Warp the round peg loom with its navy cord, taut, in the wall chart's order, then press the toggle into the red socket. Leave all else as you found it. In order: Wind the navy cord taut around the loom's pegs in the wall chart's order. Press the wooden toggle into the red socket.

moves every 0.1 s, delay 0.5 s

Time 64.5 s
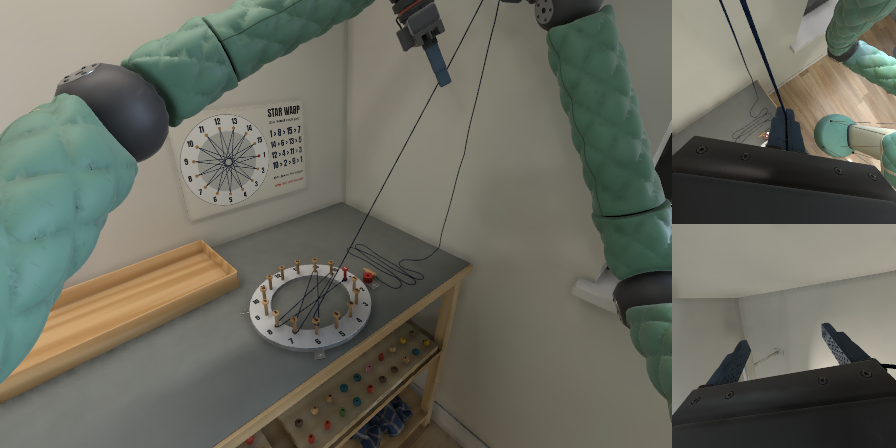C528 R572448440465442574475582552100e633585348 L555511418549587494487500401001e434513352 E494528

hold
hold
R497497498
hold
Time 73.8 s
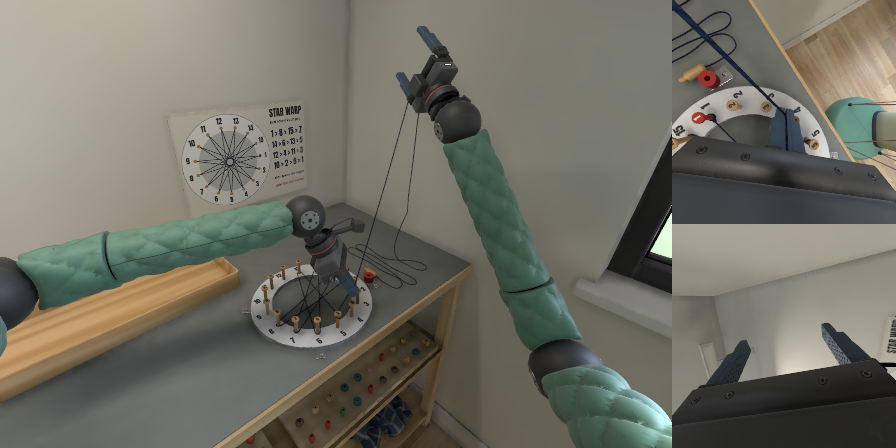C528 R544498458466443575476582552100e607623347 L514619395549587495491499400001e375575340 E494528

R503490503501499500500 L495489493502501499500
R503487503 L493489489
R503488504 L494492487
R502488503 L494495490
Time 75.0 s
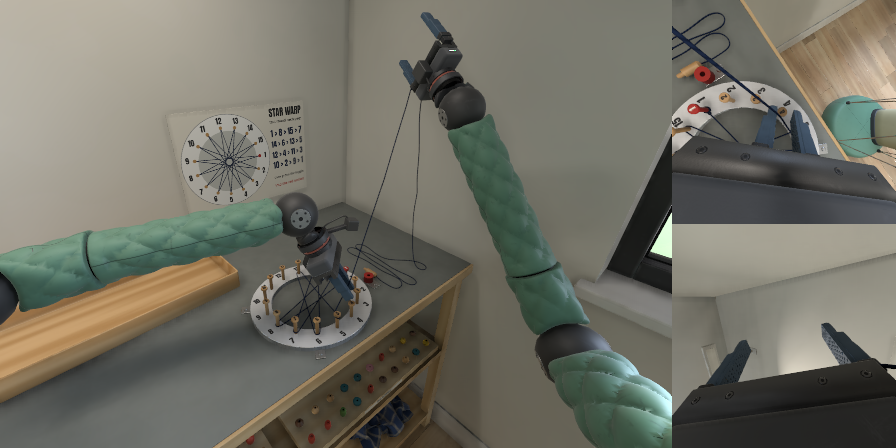C528 R546491461465442574475582552100e610616349 L511615390550587496491500400020e370573337 E494528

R501490502 L500455515e510481508
R501490502 L503449520500499500500e515475511
R501490502 L508447524500498500500
R502491502 L511449524500498500500
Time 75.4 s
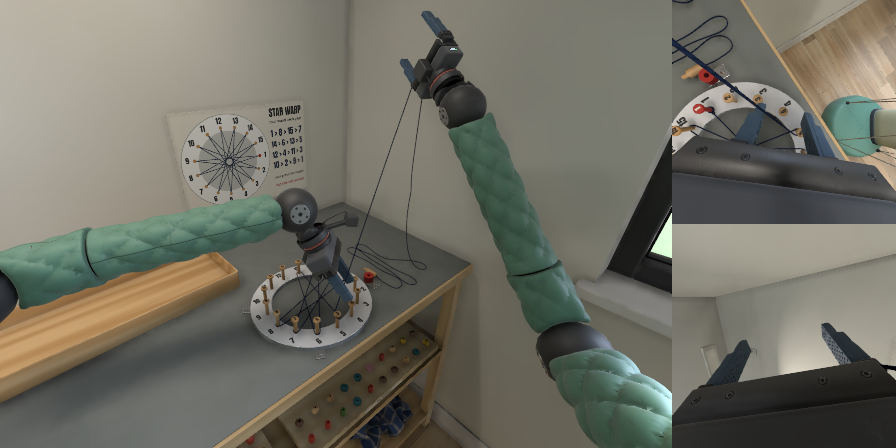C528 R547490462465442574475582552100e610614350 L511610392550587495491500400050e371571338 E494528

R501491502 L513451525501498500500
R500492502 L516460523501498500500
R500490502 L520469522e533486515
R501491501 L524477522500499499500e534489514
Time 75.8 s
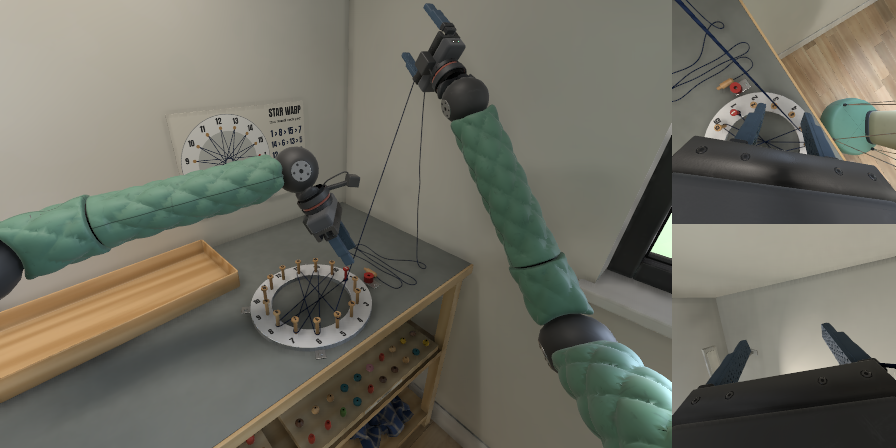C528 R548486463465442574475582552100e611611351 L512589401550587496492500400050e376559342 E494528

R501493501 L525480521
R500494501 L519482517
R500492501 L513483512501500500490
R500492500 L505489505
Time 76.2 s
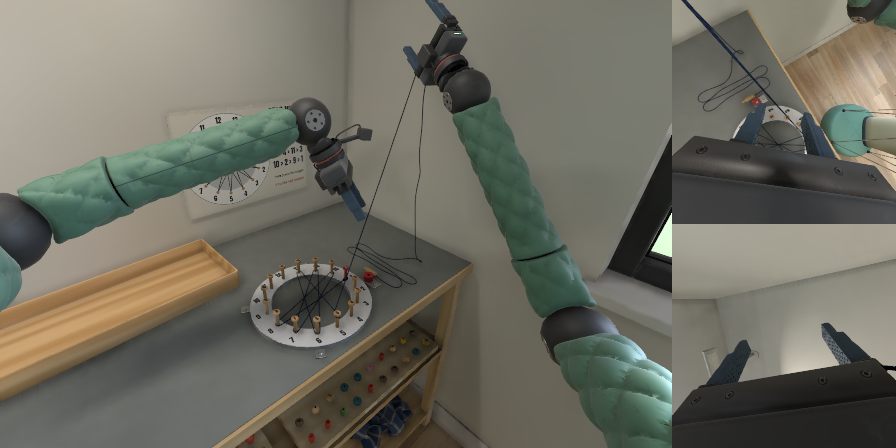C528 R549483465465442574475582552100e612608352 L520572412550587497494500400050e387550347 E494528

R499493499 L500496501500500500460
R499493500 L499498499500500500460
R500493501
R500495501
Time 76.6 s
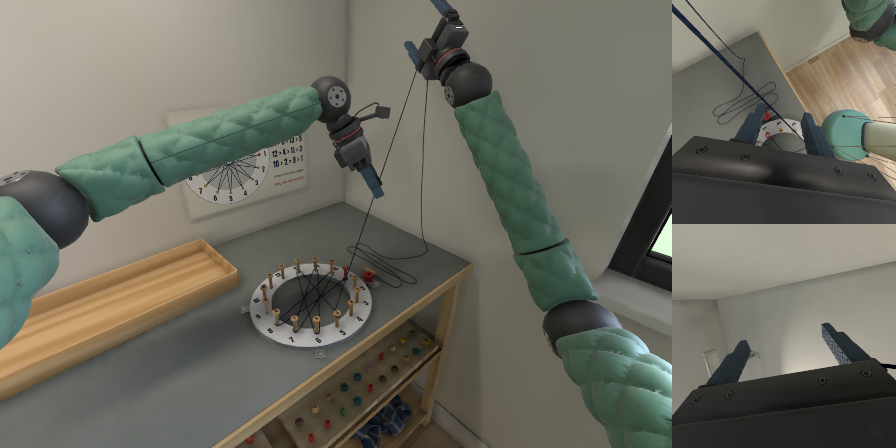C528 R549481466465442574475582552100e612605353 L528565420550586497495500400050e399545351 E494528

R499496500
R499497499
hold
hold
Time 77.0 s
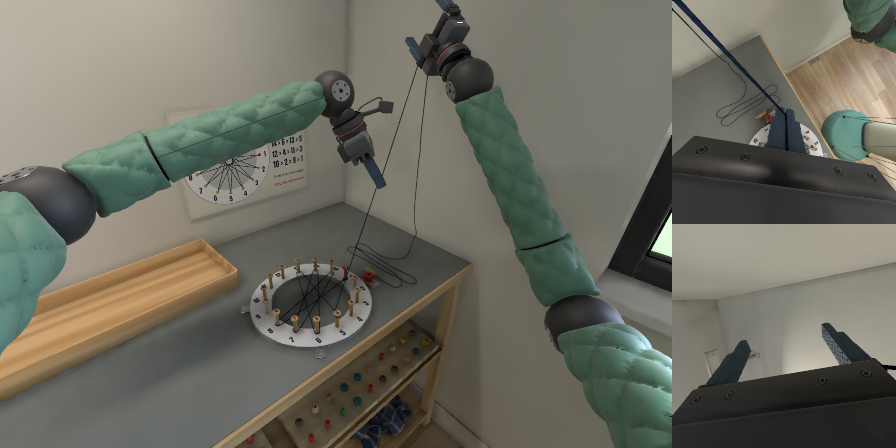C528 R550479466465442574475582552100e613603353 L529564420550587497495500400000e400545352 E494528

hold
hold
R498497498
R497497498
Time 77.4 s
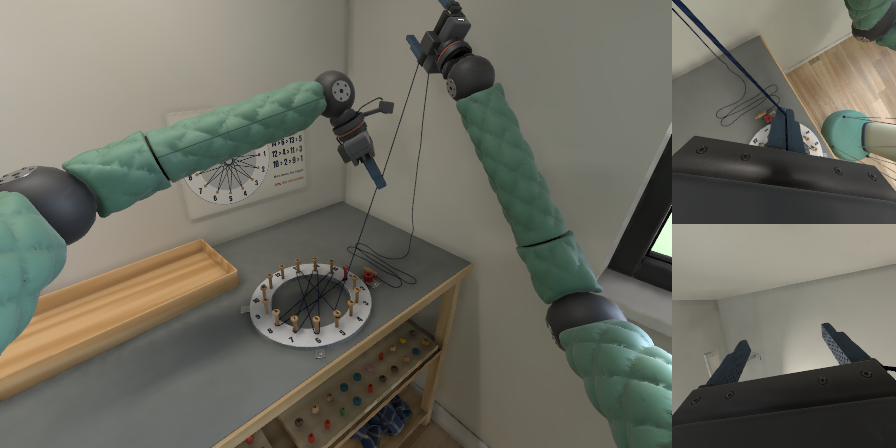C528 R550478467465442574475582552100e613602354 L529564420550587497495500400000e400545352 E494528

R497497498
hold
hold
hold
